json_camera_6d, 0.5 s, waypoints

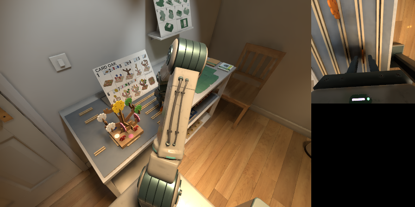R 46 19 882, 0 72 70, 70 49 -51, 30. Base. Camera 684, 0 -71 -70
{"arm": {"position": [0.046, 0.019, 0.882], "rotation": [0.710, -0.493, 0.503, 0.705, 0.493, -0.511], "gripper": 0.030}, "base": [0.000, 0.000, 0.000]}

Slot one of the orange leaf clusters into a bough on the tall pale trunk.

{"arm": {"position": [0.046, 0.027, 0.889], "rotation": [0.710, -0.495, 0.501, 0.704, 0.494, -0.510], "gripper": 0.030}, "base": [0.000, 0.000, 0.000]}
